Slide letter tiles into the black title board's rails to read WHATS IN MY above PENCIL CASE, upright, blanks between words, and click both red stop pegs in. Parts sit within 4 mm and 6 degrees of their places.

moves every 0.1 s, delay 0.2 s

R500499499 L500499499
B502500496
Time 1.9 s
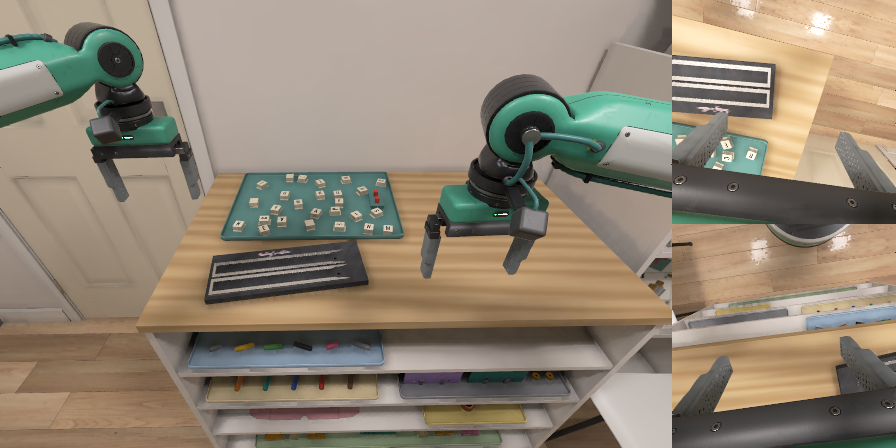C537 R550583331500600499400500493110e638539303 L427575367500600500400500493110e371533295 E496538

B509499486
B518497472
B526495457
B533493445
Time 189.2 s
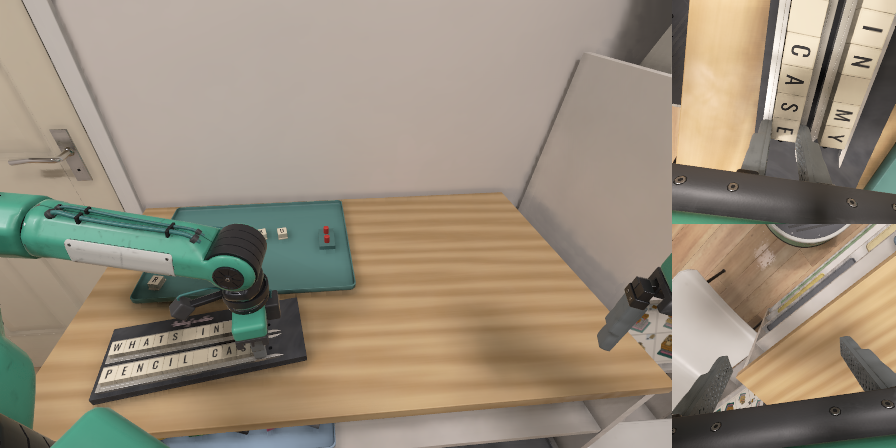C537 R593583297500600499409500542110e657539231 L469630332500600500478500598035e378558330 E525538

L500497499
L500491499
L501484501
L504477509
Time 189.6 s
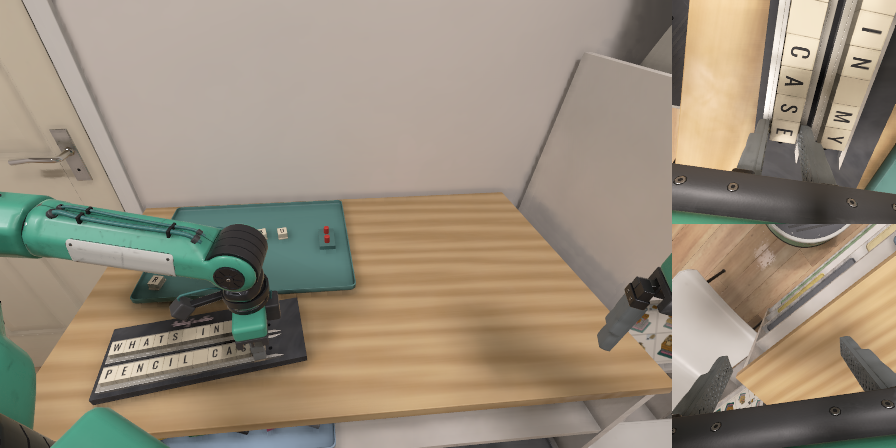C537 R593583297500600499409500542110e657539231 L469629332499600500478500598030e378558329 E525538

L509475521e509488508
L516480539e518488516
L522487553e526490522
L524493560e530493524
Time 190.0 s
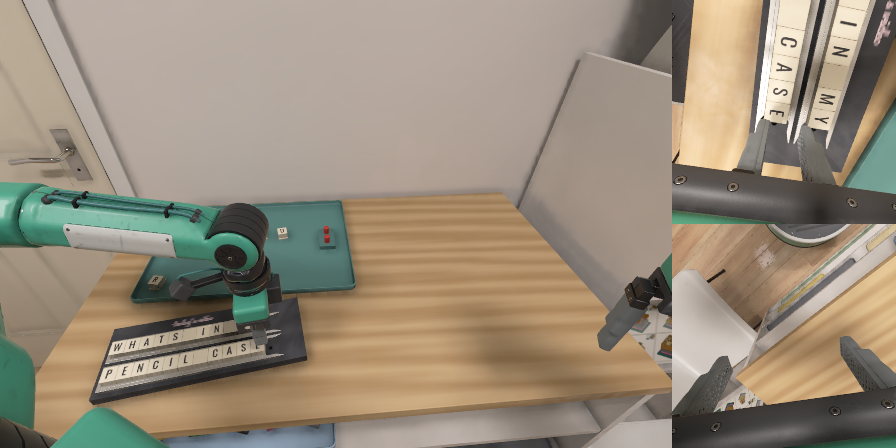C537 R593583297500600499409500542110e657539231 L471621338500600500478500598030e381554333 E525538

L524497562e532496524
L524498561e533497523
L524500560e537497523
L525500560
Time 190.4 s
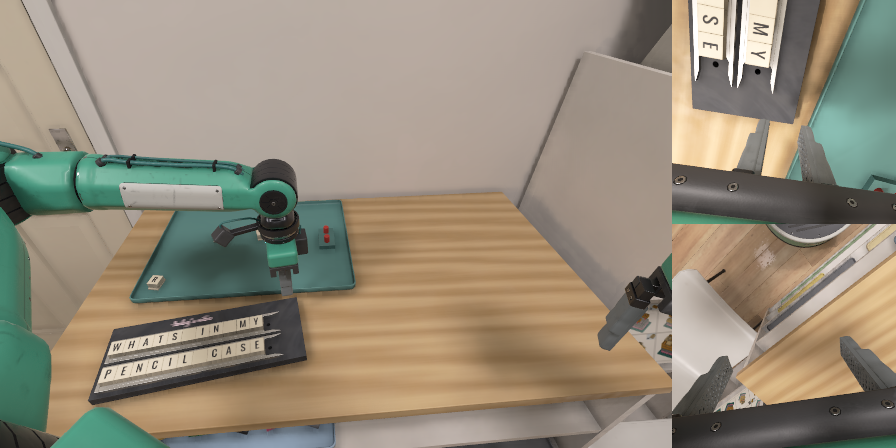C537 R593583297500600499409500542110e657539230 L481618363499600499478501598030e394551342 E525538

L525501561
L524503561
L523504560e545505518
L518504547e540502514
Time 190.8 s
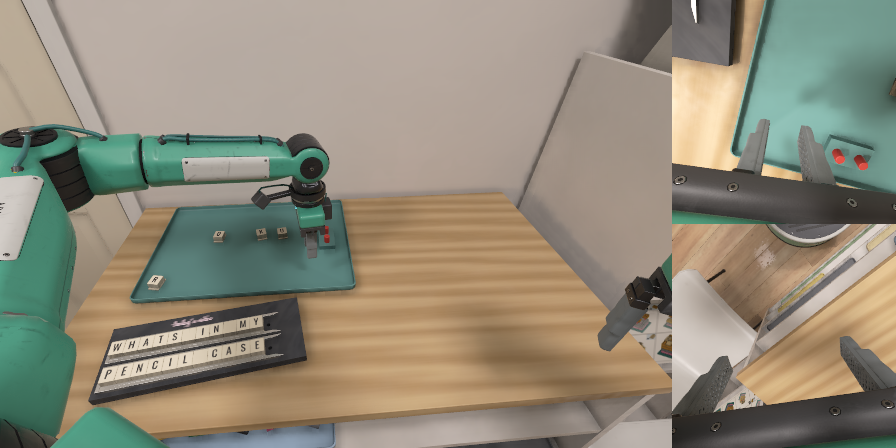C537 R593583297500600499409500542110e657539230 L491619389499600499478501598030e410552351 E525538

L512503531
L505502514
L501500504
hold
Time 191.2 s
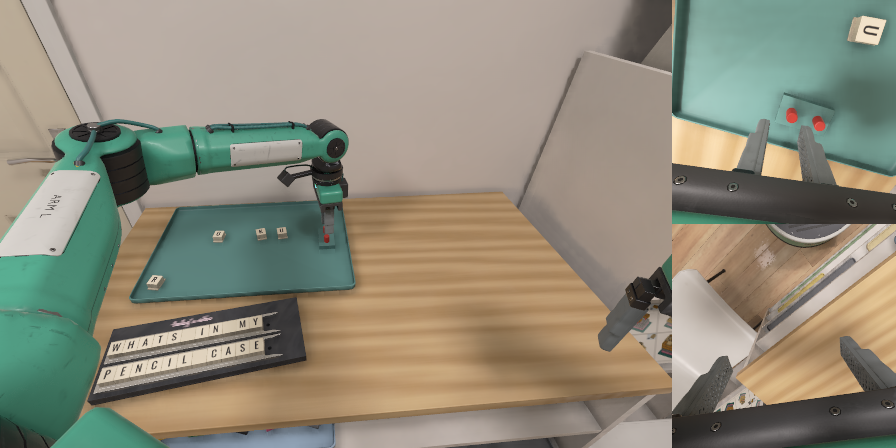C537 R593582297500600499409500542110e657539230 L497620406499600499478501598030e422552354 E525538

hold
hold
hold
L499499499
hold
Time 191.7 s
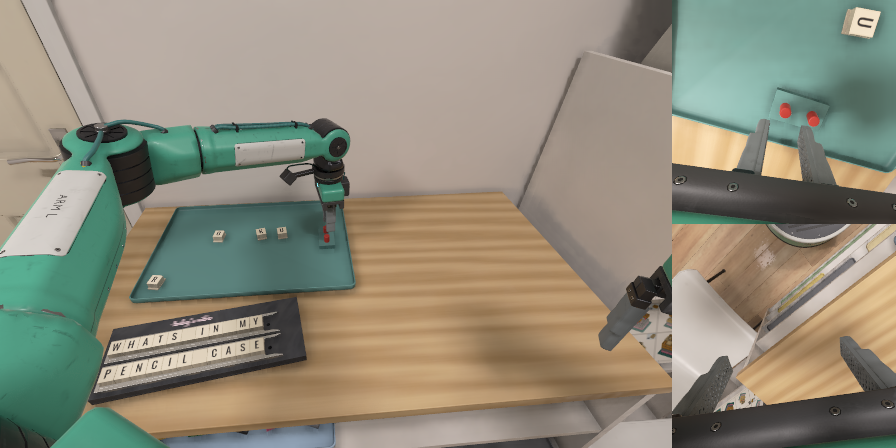C537 R593582297500600499409500542110e657539230 L497620407499600500478500598030e422552355 E525538

L499499499
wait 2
L499505499500500499494
L498510499
L498516499
L499518499
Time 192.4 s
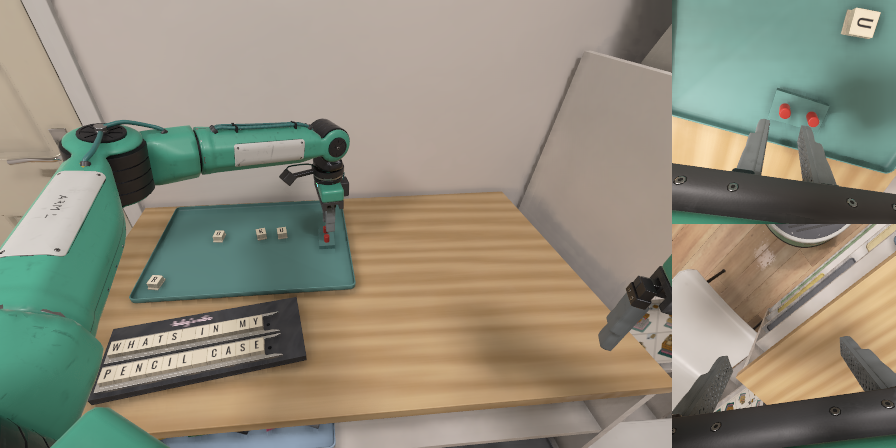C537 R593582297500600499409500542110e657539230 L497623407500600500478500598024e421553355 E525538

L500517499
L500513499
L500506499
L499502499
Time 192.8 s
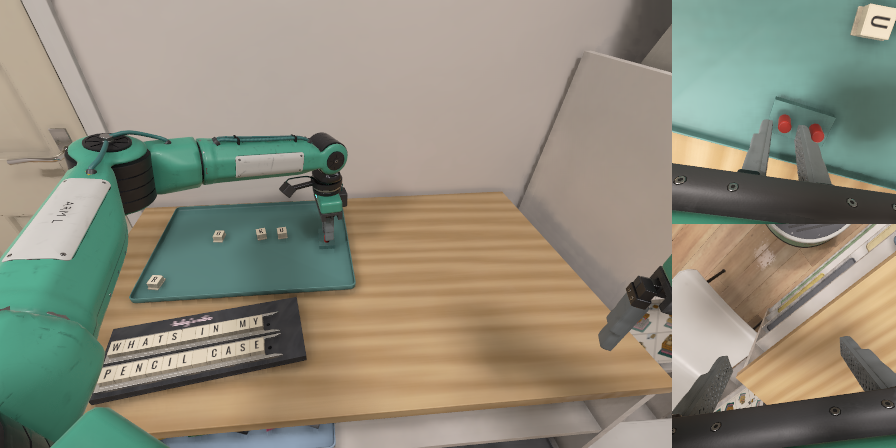C537 R593582297500600499409500542110e657539230 L497629407500600500478500598024e422557355 E525538

hold
hold
L500499499500500500476
hold
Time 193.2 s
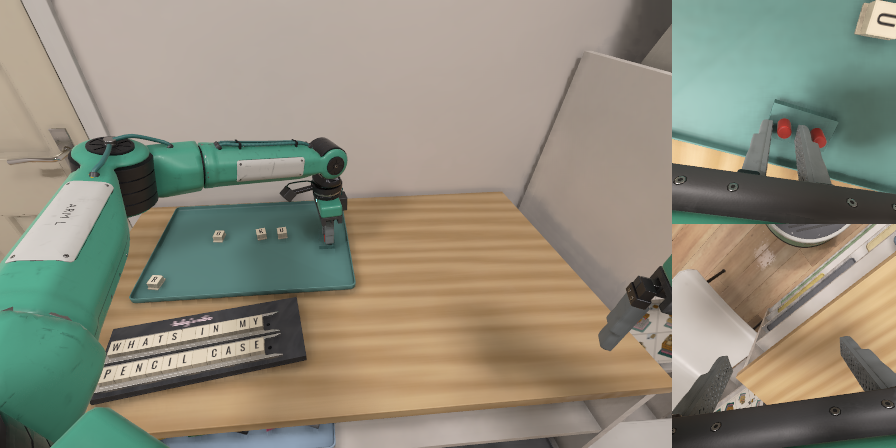C537 R593582297500600499409500542110e657539230 L497630407500600500478500598024e422557355 E525538

hold
hold
L499497499
L499487499
L499476497e500489500
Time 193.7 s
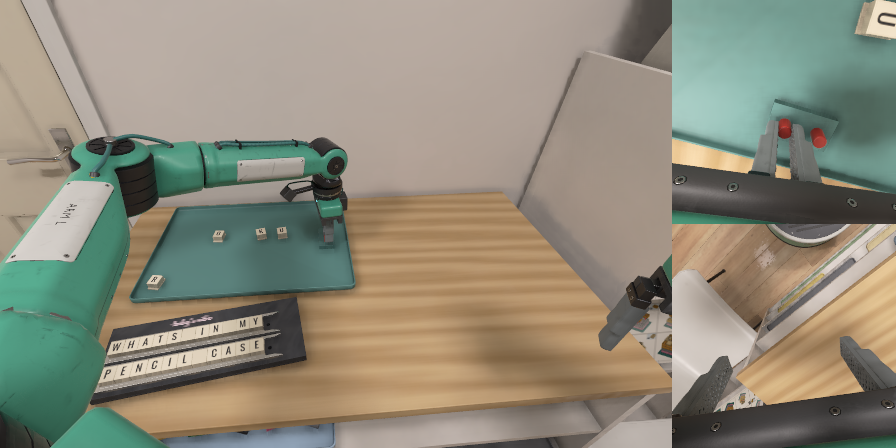C537 R593582297500600499409500542110e657539230 L497630407500600500478500598012e422557355 E525538

L496471489e494485498
L491473477
L482482460
L476489446
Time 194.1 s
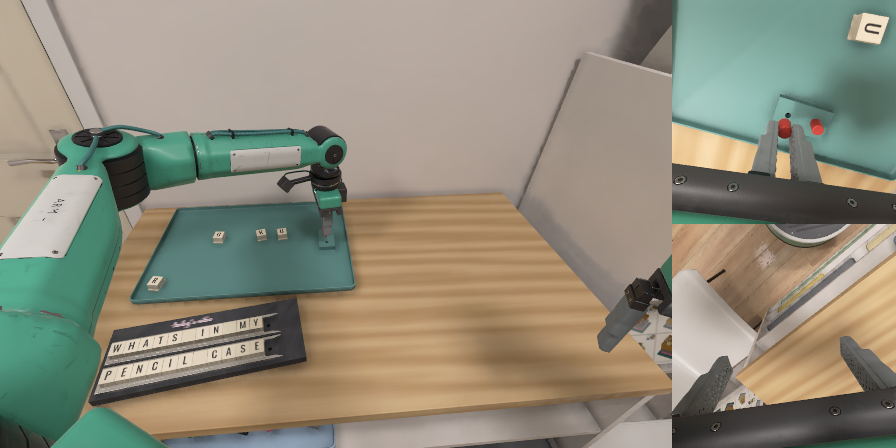C537 R593583297500600499409500542110e657539230 L494620401500600500478500598012e417552353 E525538

L472496439e457498481
L472498436e461498480
L473501437e464499479
L473503437
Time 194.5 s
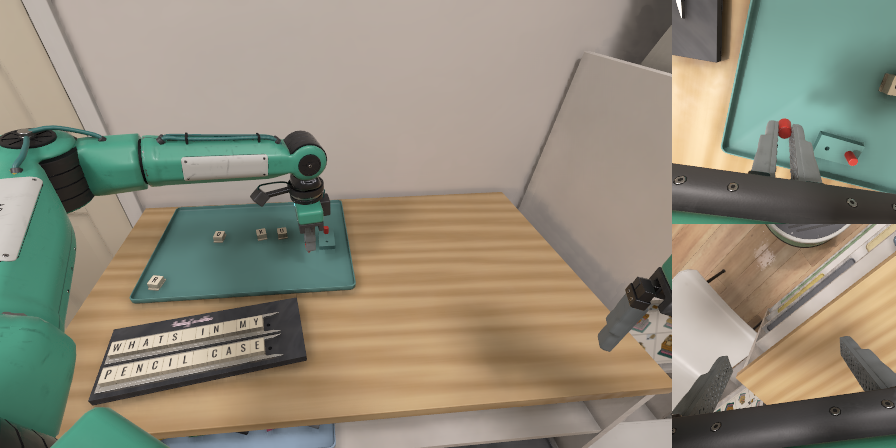C537 R593583297500600499409500542110e657539230 L485618379500600501478499598012e399551345 E525538

L473505437
L474506439
L479507451
L487507468
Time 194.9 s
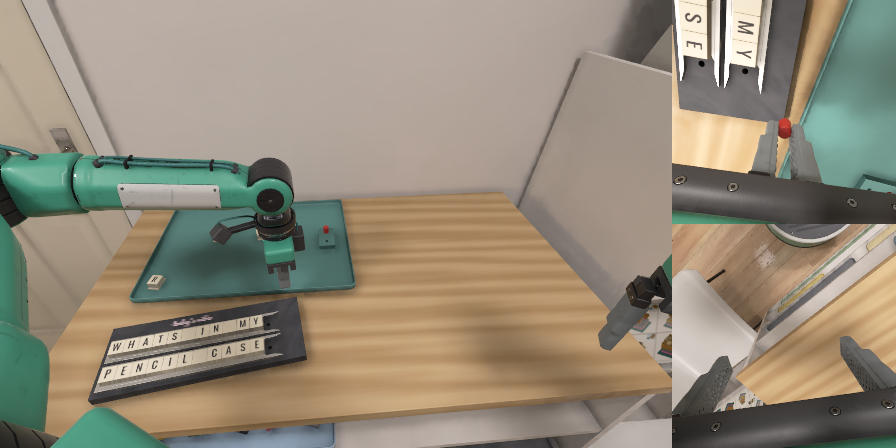C537 R593582297500600499409500542110e657539230 L474620354500600501478500598012e384553335 E525538

L494505483
hold
hold
hold
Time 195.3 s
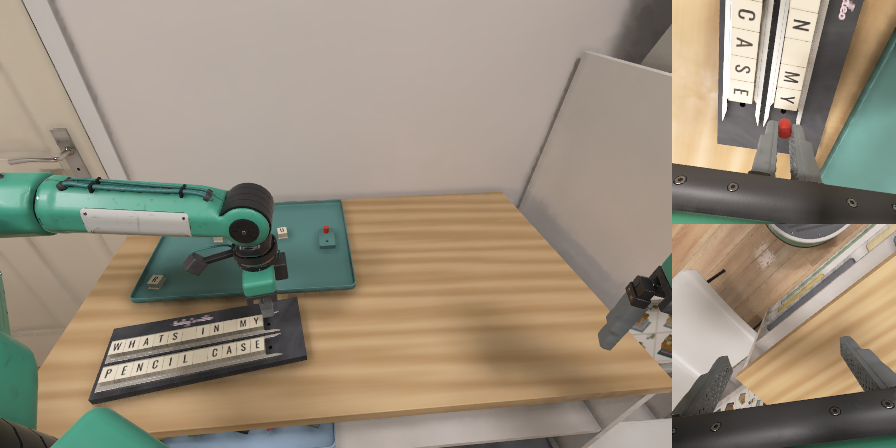C537 R593582297500600499409500542110e657539231 L471622345500600500478500598012e380555331 E525538

L499505499
L499511499
L499512499
L500510499e504498503
L500507499e502499502
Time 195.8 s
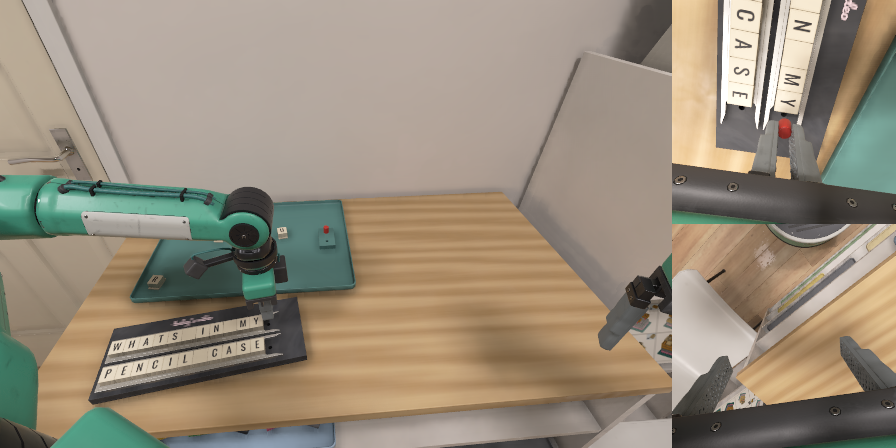C537 R593582297500600499409500542110e657539231 L471625345500600500478500598012e380556332 E525538

L500505499
L500505498
L499505499
L499504499
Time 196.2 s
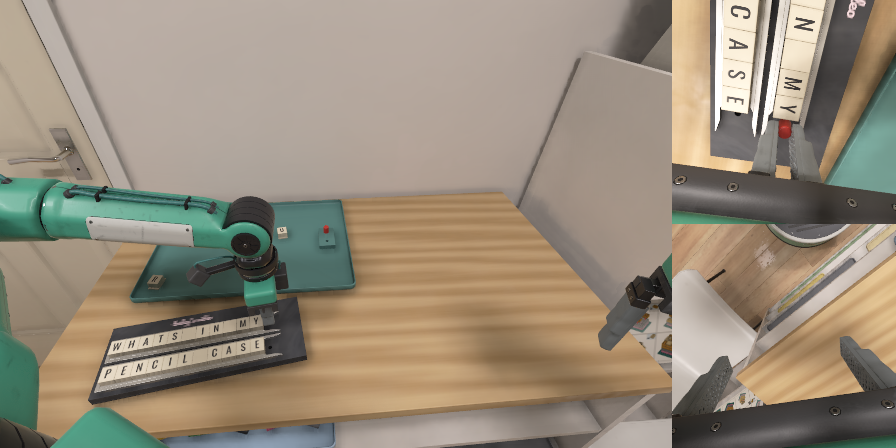C537 R593582297500600499409500542110e657539231 L471628345500600500478500598012e380556332 E525538

hold
hold
L499505499
L499507499
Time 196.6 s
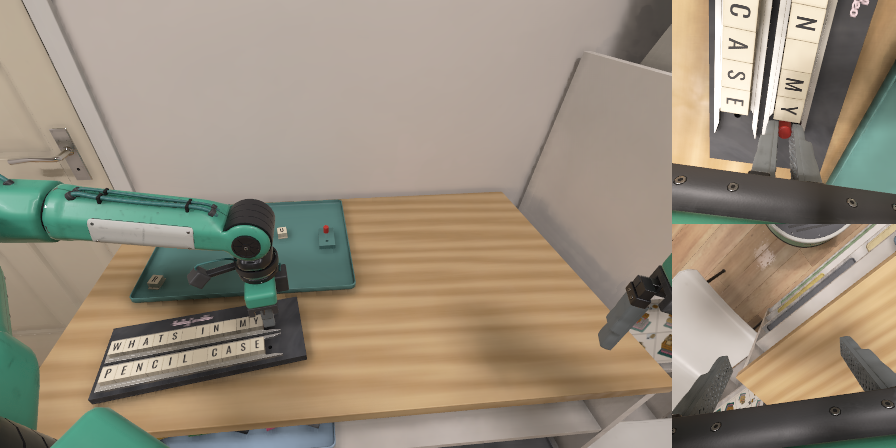C537 R593582297500600499409500542110e657539231 L471629345500600500478500598012e380556332 E525538

L499509499
L499509499
L499506499
hold
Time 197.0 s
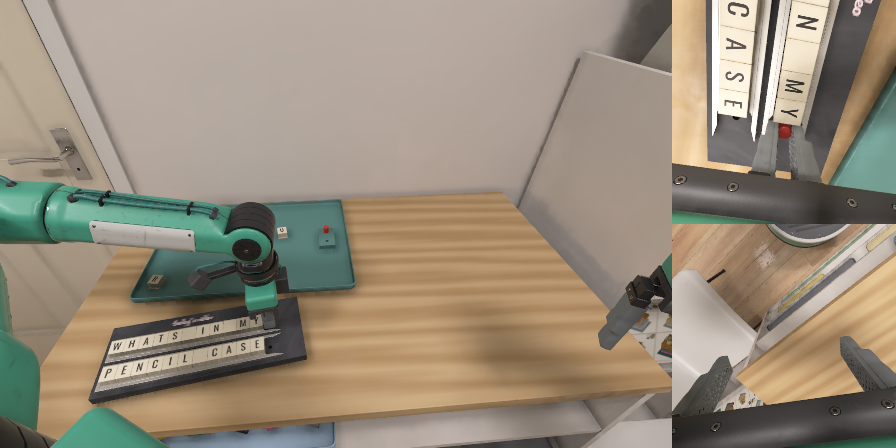C537 R593582297500600499409500542110e657539231 L471630345500600500478500598012e381556333 E525538

L499504499
L499502499
L499501499
hold
hold
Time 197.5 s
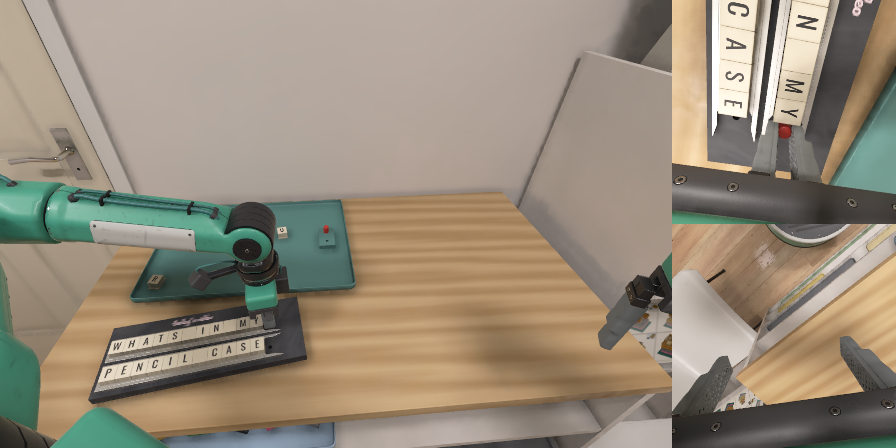C537 R593582297500600499409500542110e657539231 L471630345500600500478500598012e381556332 E525538

L500499499
hold
hold
hold
L500499499500500500512
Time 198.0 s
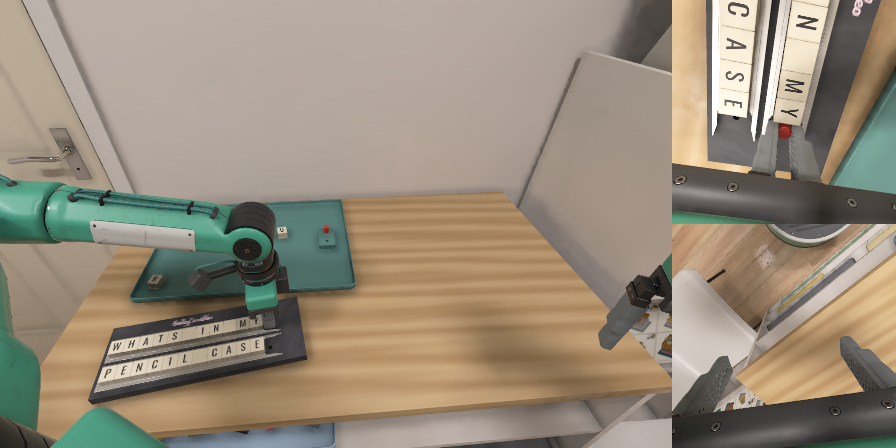C537 R593582297500600499409500542110e657539231 L471630345500600500478500598012e381556332 E525538

hold
hold
hold
L499497499
L499491499
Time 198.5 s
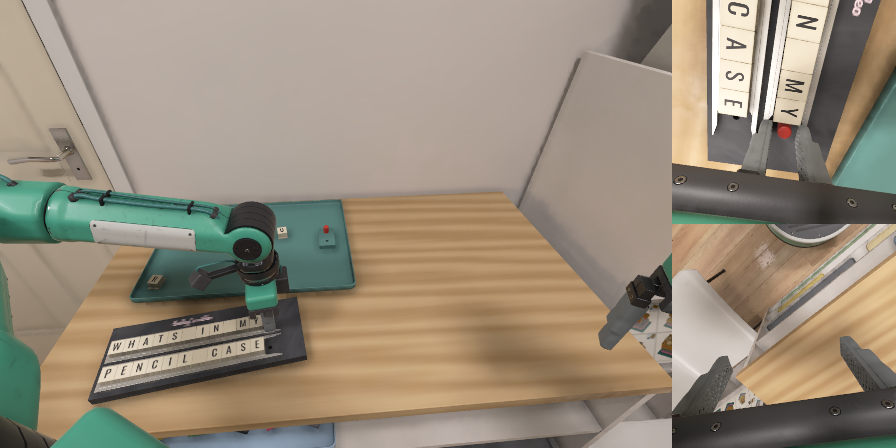C537 R593582297500600499409500542110e657539231 L471630345500600499478501598024e381556332 E525538

L501483503
L505477512
L510476524
L516480540
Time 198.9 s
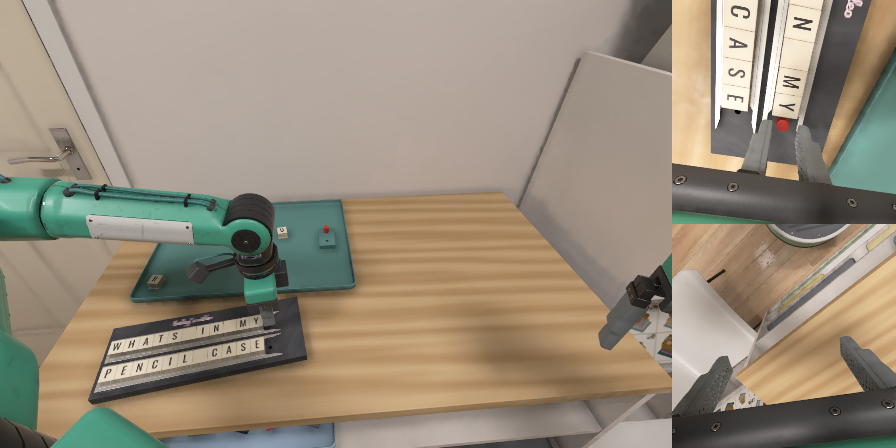C537 R593582297500600499409500542110e657539231 L471624347500600500478500598024e381555332 E525538

L520486553e529490522
L522493558
L522497558501499500500
L522499558
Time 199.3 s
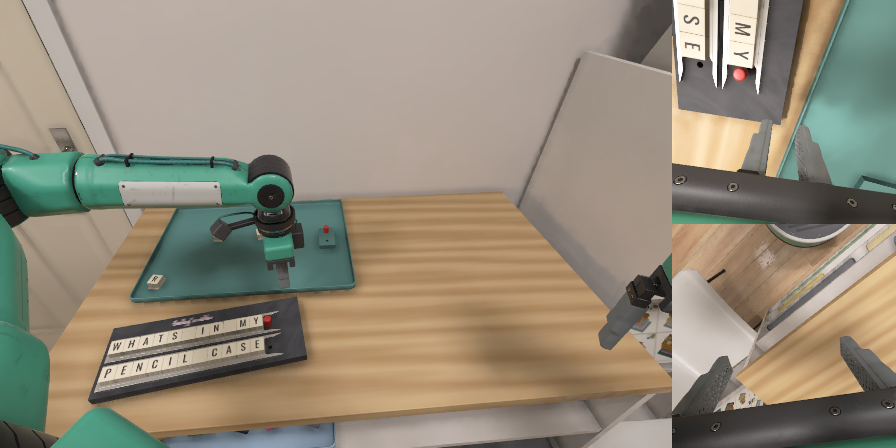C537 R593582297500600499409500542110e657539231 L479618367500600499478501598024e391551340 E525538

L522500558e539500522
L522501558e542499521
L522502557e545500520
L522503558
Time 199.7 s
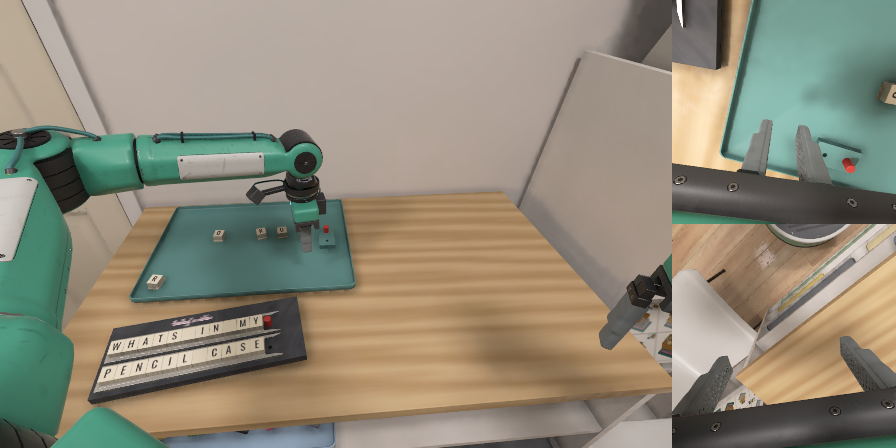C537 R593582297500600499409500542110e657539230 L488618392500600499477501597024e407551349 E525538

L520503553
L514504539
L508503524
L503501510
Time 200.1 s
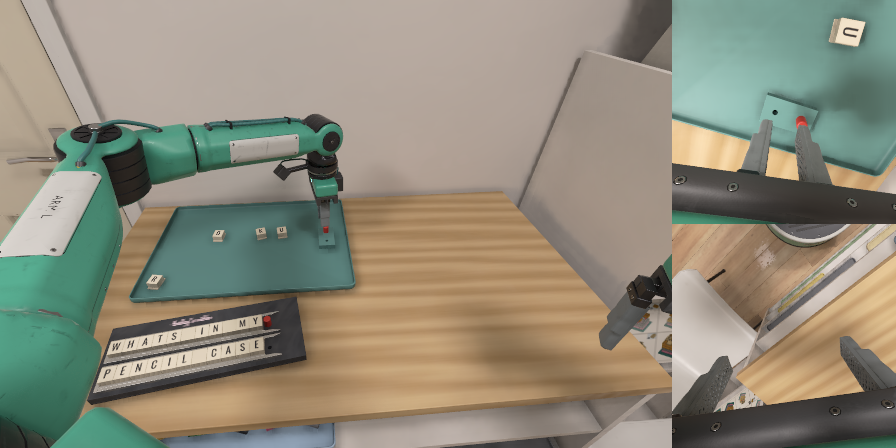C537 R593582297500600499409500542110e657539230 L495619413500600499477501597024e424553355 E525538

hold
hold
hold
L499505500
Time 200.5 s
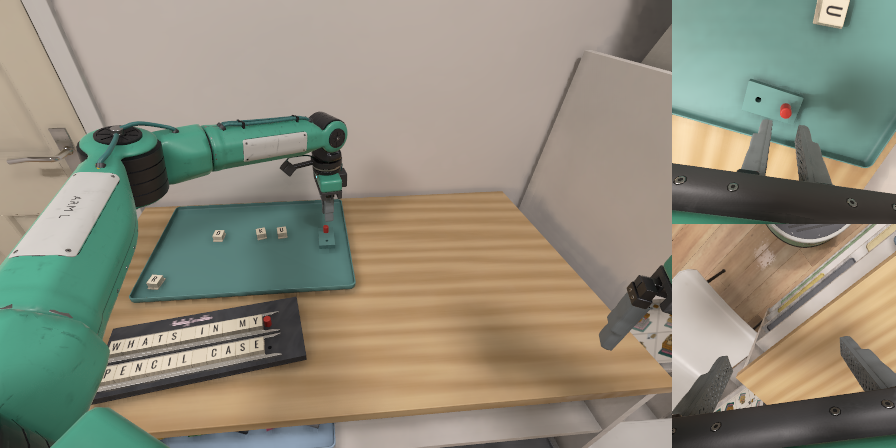C537 R593582297500600499409500542110e657539230 L496620416500600500477500597024e426554356 E525538

L499511499
L498516499
L498518499e504507501
L499516499e505504501
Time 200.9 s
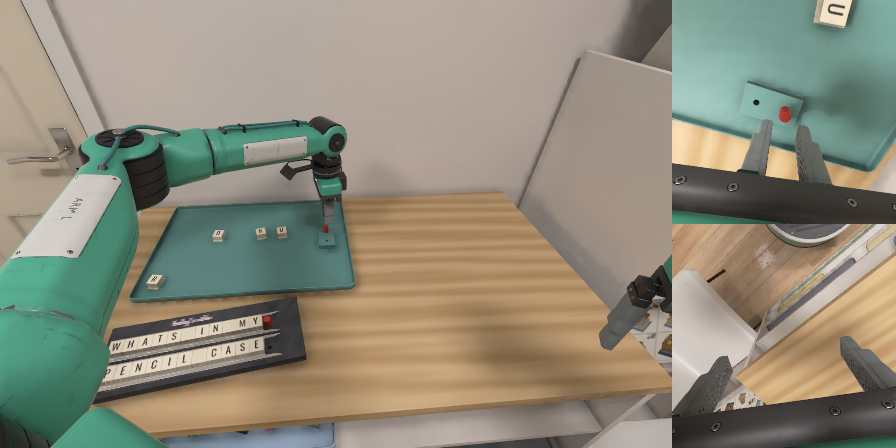C537 R593582297500600499409500542110e657539230 L496624416500600500477500597024e426556356 E525538

L500513499e505504501
L500507499e504505501
hold
hold
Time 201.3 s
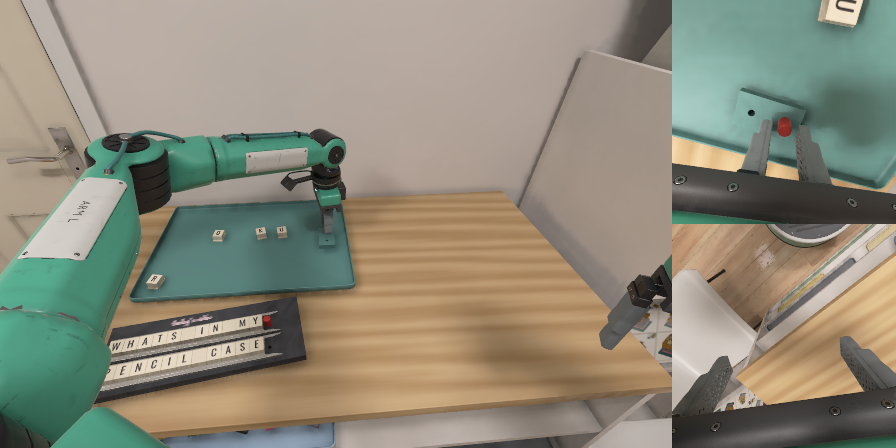C537 R593582297500600499409500542110e657539230 L496630416500600500477500597024e427557356 E525538

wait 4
L500498499
hold
hold
hold
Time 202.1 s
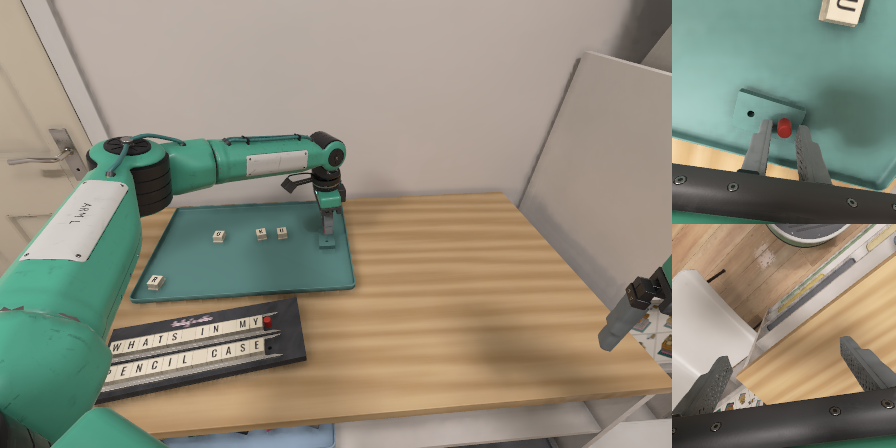C537 R593583297500600499409500542110e657539230 L496630416500600500477500597024e427558356 E525538

L500499499500500500476
hold
hold
hold
L499493499
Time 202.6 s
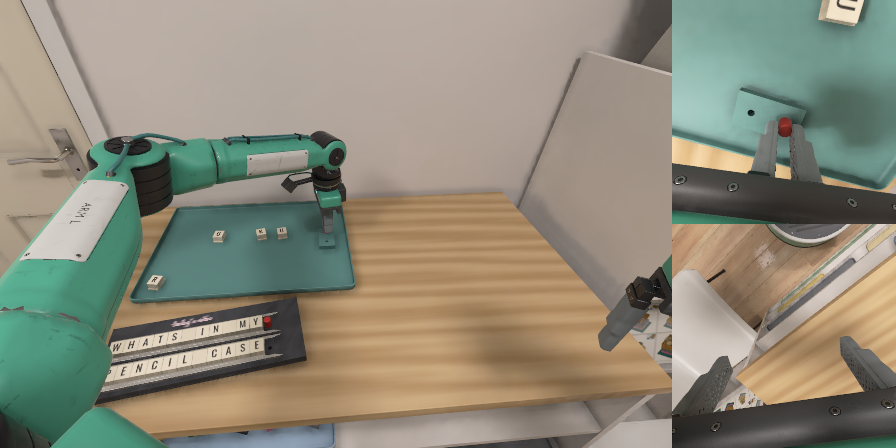C537 R593583297500600499409500542110e657539230 L496630416500600500477500597012e427558356 E525538

L499481499
L498473494
L496472484
L491477470
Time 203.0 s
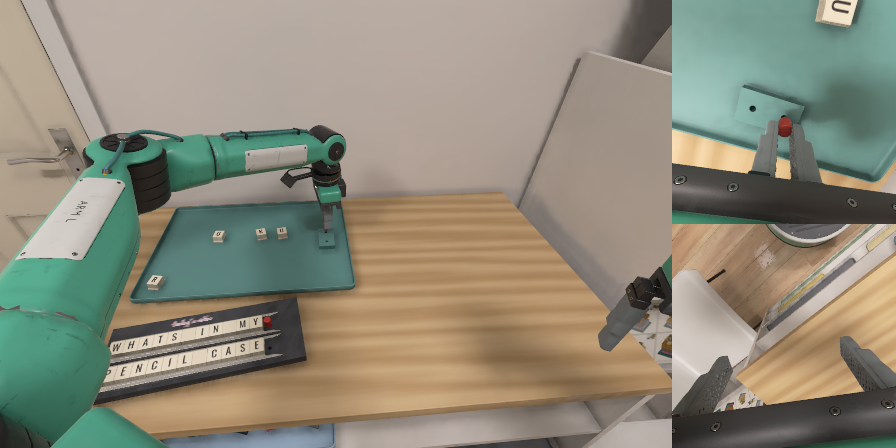C537 R593583297500600499409500542110e657539230 L496624415500600500477500597012e426555356 E525538

L487485454e468491490
L484493444e463494487
L483497441e465496486
L483499441e466499485
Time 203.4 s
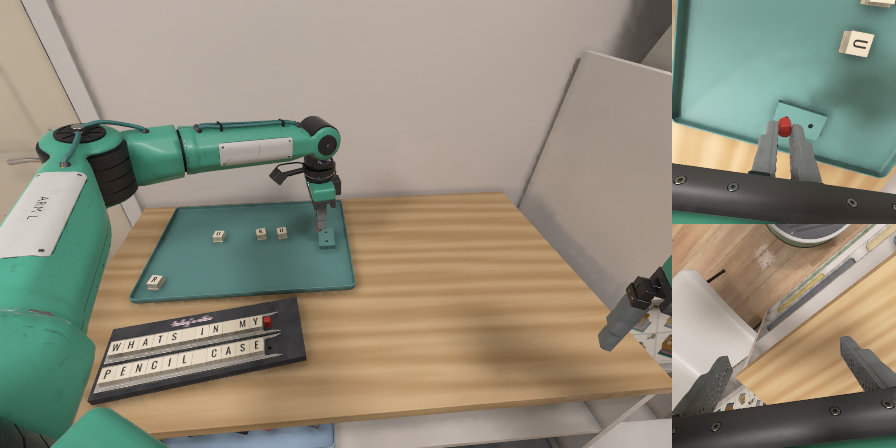C537 R593582297500600499409500542110e657539230 L492617399500600501477499597012e412551351 E525538

L483500440e470499485
L483500440
L483500440
L483500440
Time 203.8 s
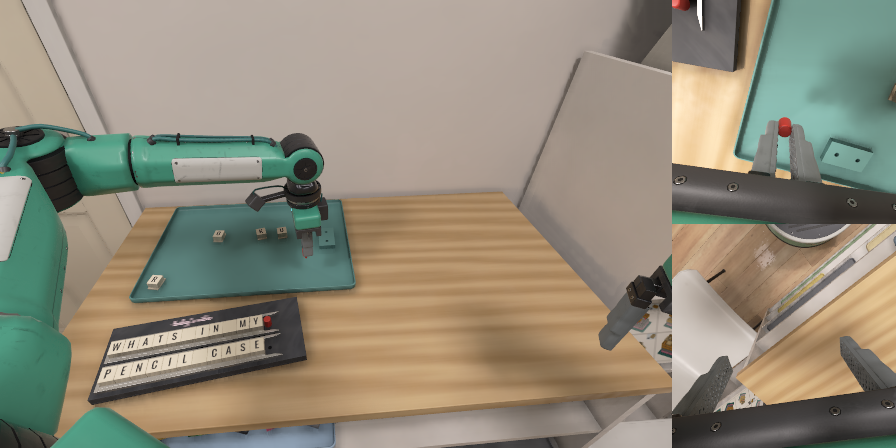C537 R593582297500600499409500542110e657539230 L485617374500600501477499597012e398550344 E525538

L483502441
L483504440e480502485
L484506440
L486507447
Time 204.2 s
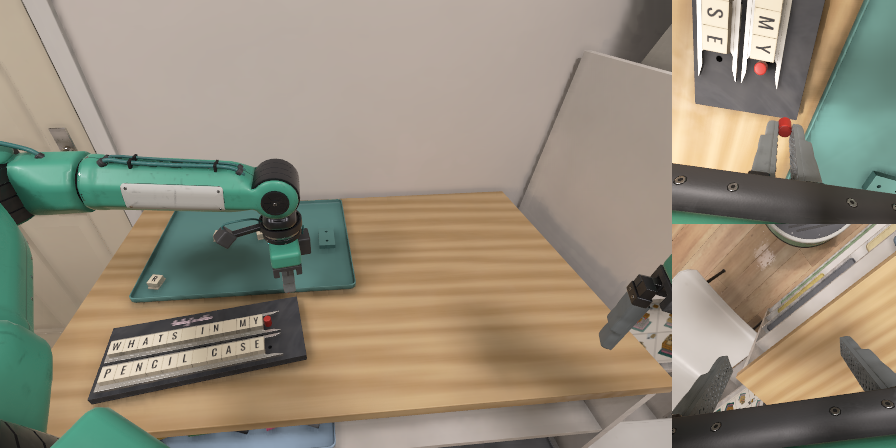C537 R593582297500600499409500542110e657539230 L478618350500600501477500597012e387552337 E525538

L489507462
L494506477
L498503490
hold
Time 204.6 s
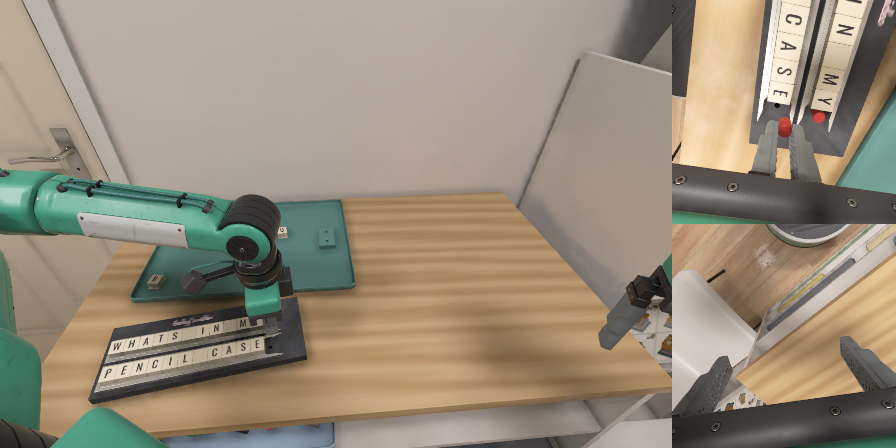C537 R593582297500600499409500542110e657539231 L474621334500600500477500597012e382554333 E525538

hold
hold
L499505499501501500500
L499511498
L500513498
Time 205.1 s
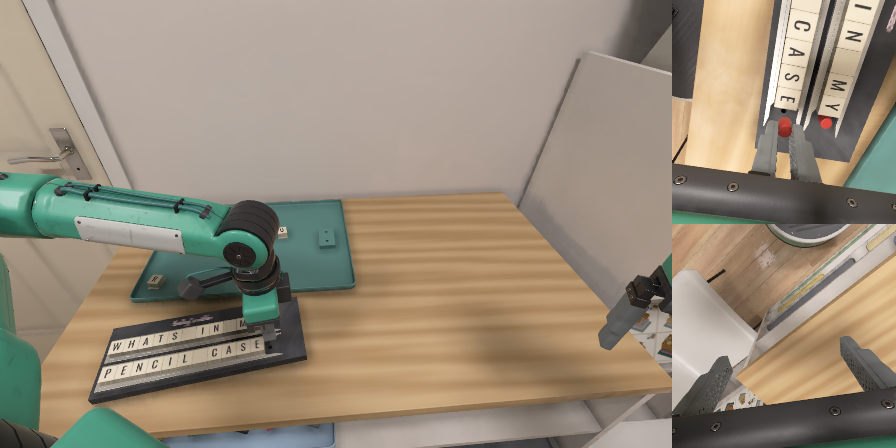C537 R593582297500600499409500542110e657539231 L474622333500600500478500597012e382554333 E525538

L500511499
L500508500
L500506499
L500505499
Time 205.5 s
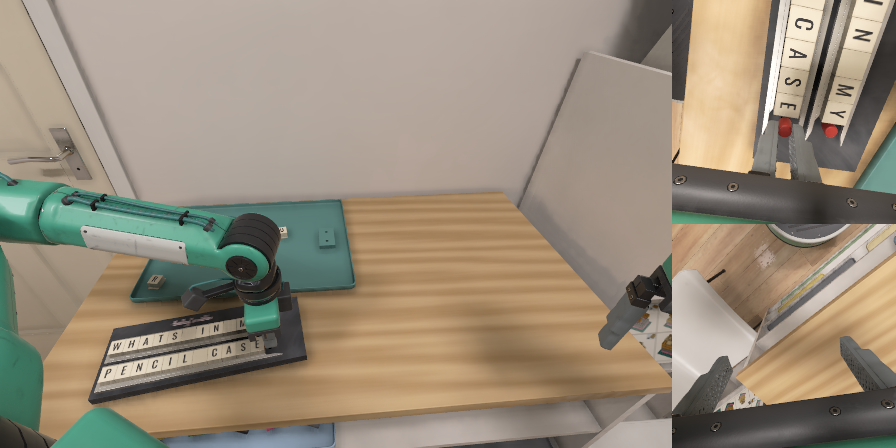C537 R593582297500600499409500542110e657539231 L474627333500600500478500598012e383556334 E525538

L500505500
L500504500
hold
hold
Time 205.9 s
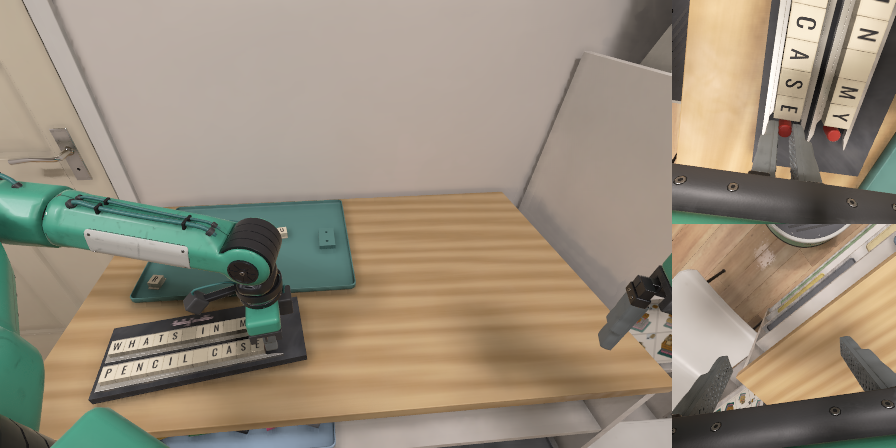C537 R593582297500600499409500542110e657539231 L474628333500600500478500598012e383557334 E525538

L500504500
L500506500
L500508500
L500508500
L500506500
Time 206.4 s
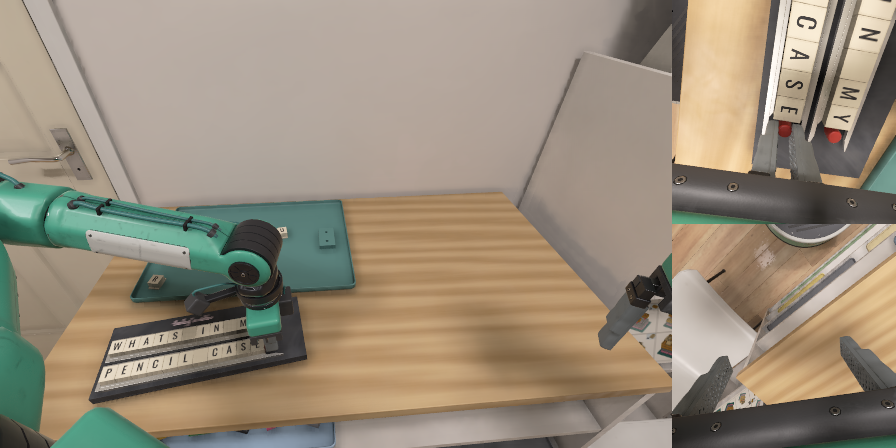C537 R593582297500600499409500542110e657539231 L474630333500600500478500598012e383557335 E525538

hold
L500504500
L500501500
hold
hold
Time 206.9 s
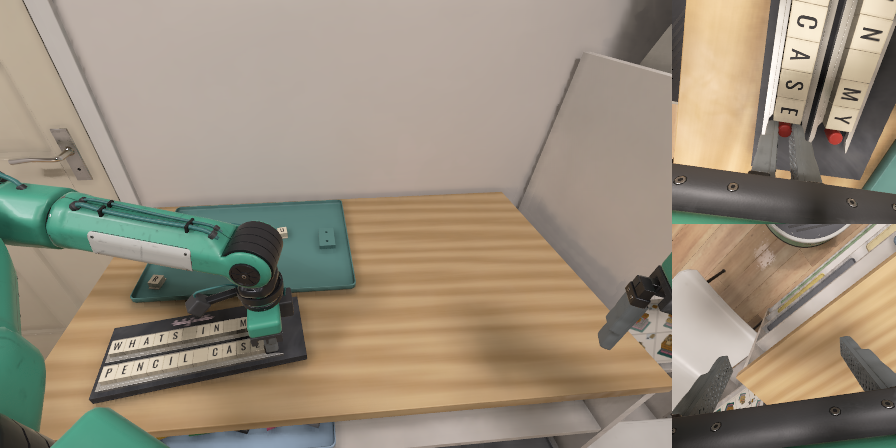C537 R593582297500600499409500542110e657539231 L474630333499600500478500598012e383557335 E525538

hold
hold
L500499499500500500500
hold
hold
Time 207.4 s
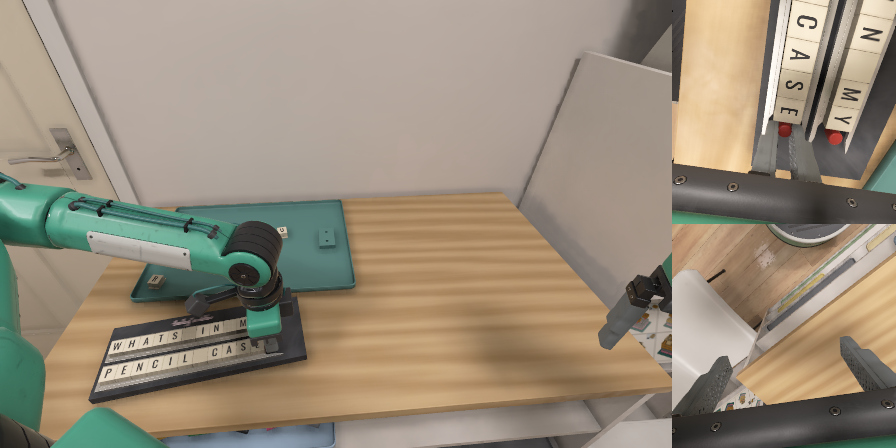C537 R593582297500600499409500542110e657539231 L474630333499600500478500598012e383557334 E525538

hold
L500500499500500500518
hold
hold
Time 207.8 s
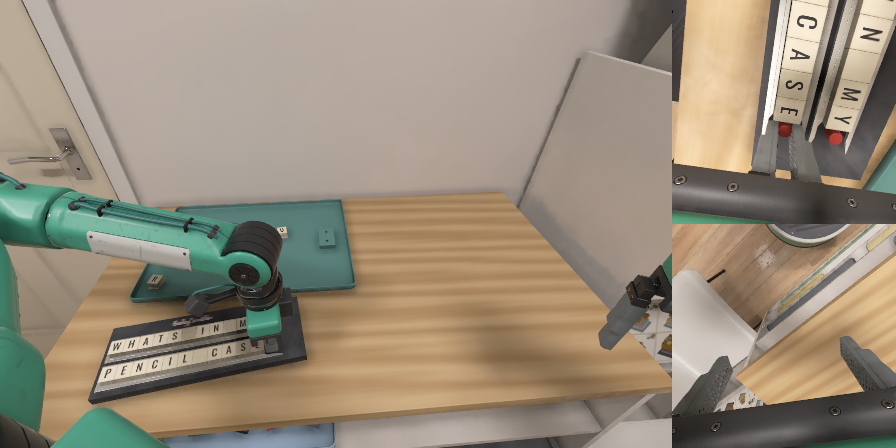C537 R593582297500600499409500542110e657539231 L474630333500600500478500598023e383557334 E525538

hold
L500498499
L500492499
L499485499
L499481499
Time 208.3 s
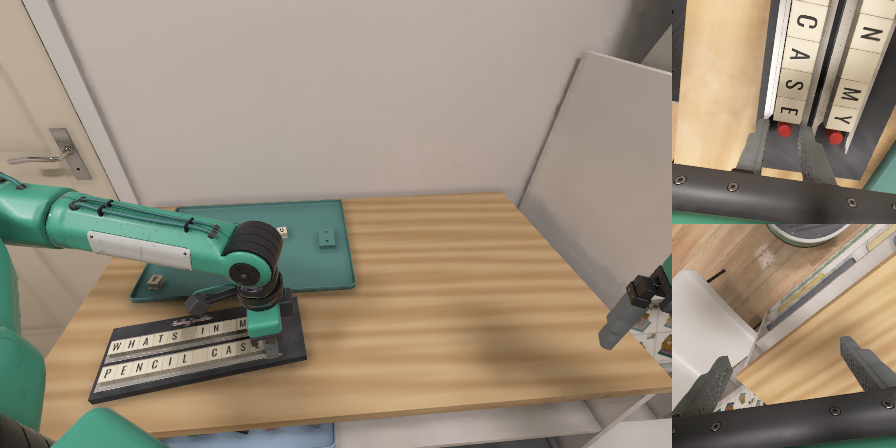C537 R593582297500600499409500542110e657539231 L474629333499600500478500598030e383557334 E525538

L500479499
L500471500
L500461500
L500454499
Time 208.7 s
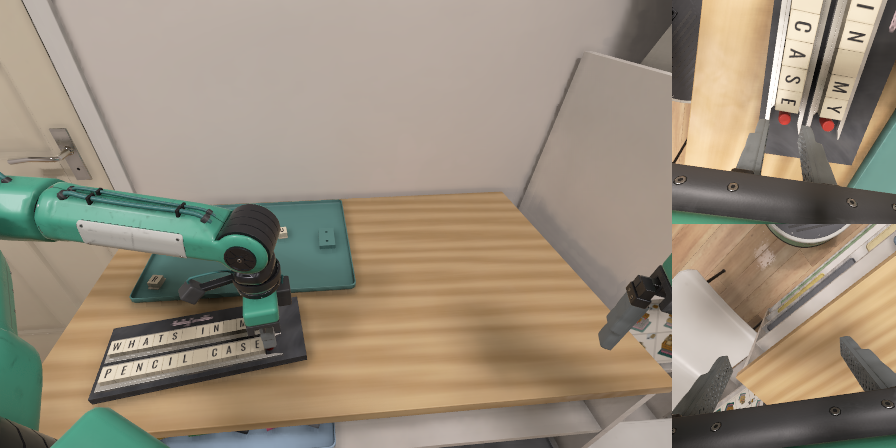C537 R593582297500600499409500542110e657539231 L474619333500600500478500598030e382554333 E525538

L500453498e501483499
L500462499e500484499
L500474499
L500486499
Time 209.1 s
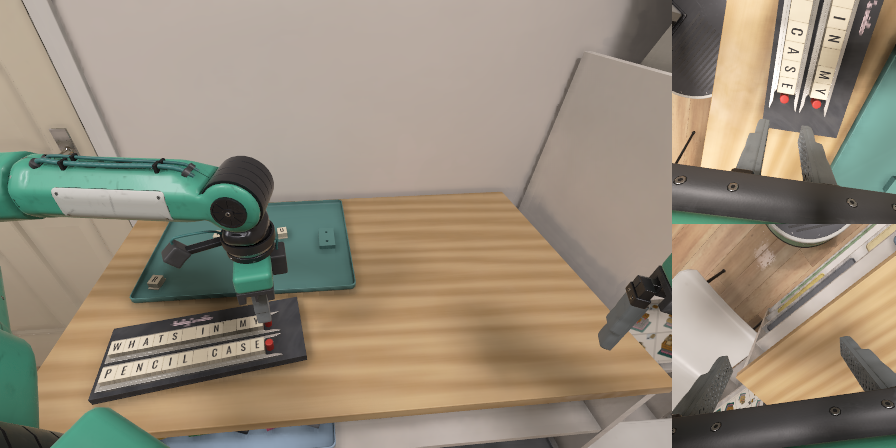C537 R593582297500600499409500542110e657539231 L474602333500600500478500598030e381548332 E525538

hold
hold
hold
hold
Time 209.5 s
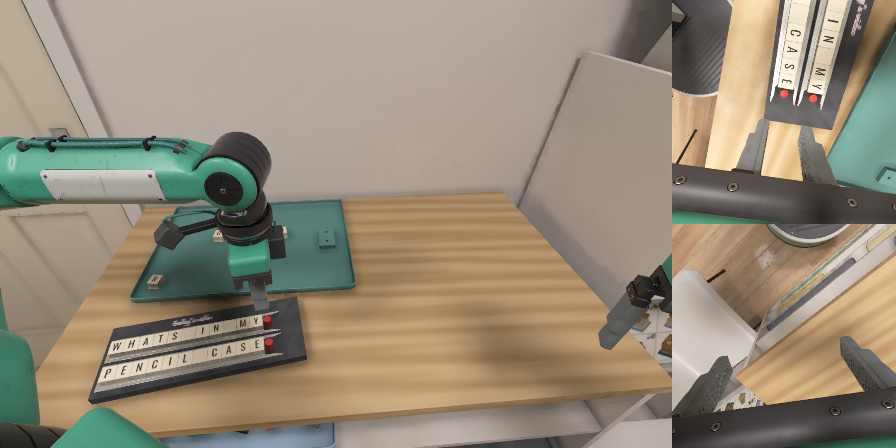C537 R593582297500600499409500542110e657539231 L474598333500600500478500598030e382547332 E525538

hold
hold
L500500499
hold
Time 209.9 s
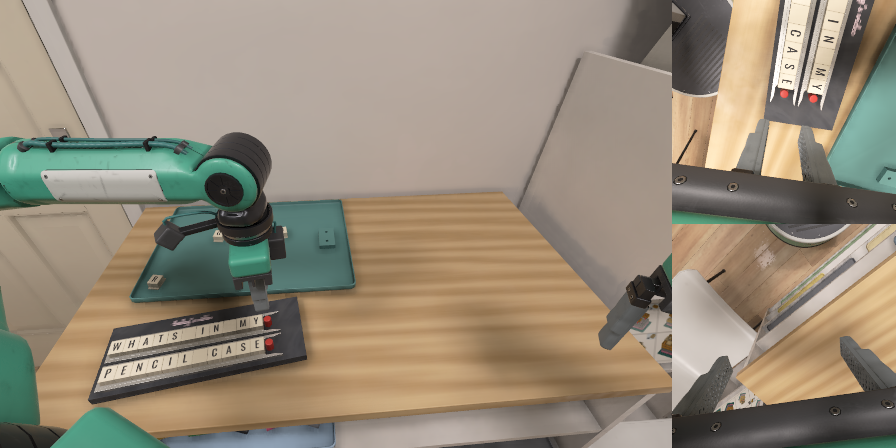C537 R593582297500600499409500542110e657539231 L474598333500600500478500598030e382547332 E525538

hold
hold
hold
hold
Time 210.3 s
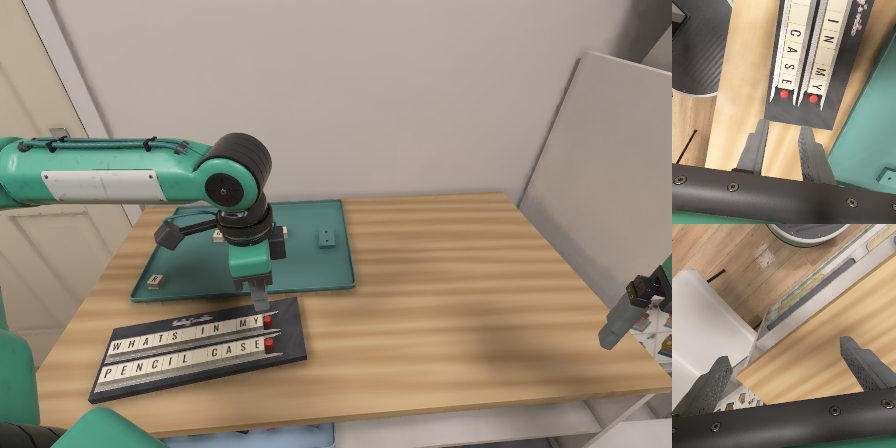C537 R593582297500600499409500542110e657539231 L474598333500600500478500598030e382547332 E525538

done
